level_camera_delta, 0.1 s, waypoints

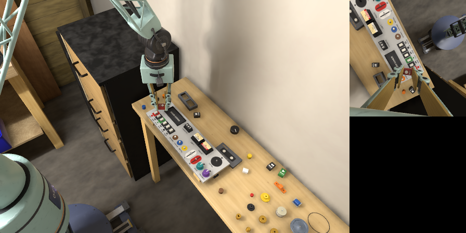R -76 842 752, 1 100 0, -100 1 1, 29. Base. Camera 947, -2 78 63, 100 2 0

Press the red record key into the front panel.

R478508505500449501491 B500500500
